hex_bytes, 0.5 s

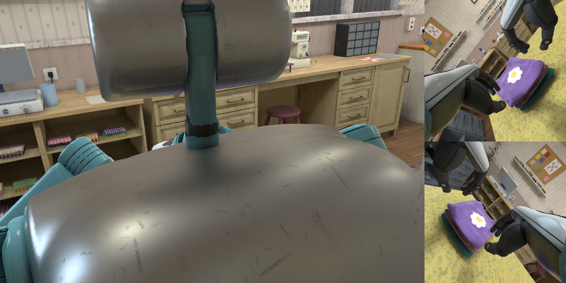R -139 409 756, -13 96 25, -67 -28 69, 26, tips 15 26 124, 21 68 125, 4 67 126. L -268 410 690, -14 96 25, 18 28 -94, 26, tips 15 -26 124, 21 -67 125, 4 -67 125. Base. Camera 547, -2 38 92, 100 5 0

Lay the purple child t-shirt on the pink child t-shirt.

7BE8C27B59A28747FAB8A8008008008008008008008008007BC7447B46618947FFBA0800800800800800800800800800800800800
